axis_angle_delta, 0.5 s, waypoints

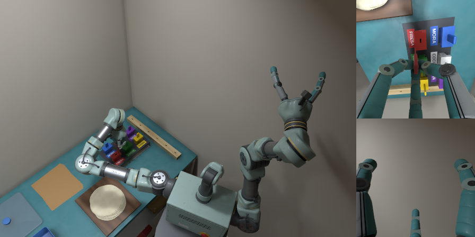R 229 -145 982, 96 21 18, 27 -86 -44, 142, tips 0 -82 147, 71 41 147, -71 41 147. L 236 559 213, -5 1 -100, -6 100 2, 3, tips 0 11 146, 8 -5 146, -7 -4 145. Base. Camera -511 -8 1533, 62 19 -76, 37 -93 7

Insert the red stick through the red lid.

right position: 0.0 0.0 0.0; index: 0.0 0.0 0.0; middle: 0.0 0.0 0.0
left position: -1.4 2.3 -0.7; rotation: 0.13 0.04 0.99 6.4; gripper: 0.0; thumb: 0.0 -1.1 -0.6; index: -1.4 1.0 -1.0; middle: 1.2 0.7 -0.8
base: 0.0 0.0 0.0
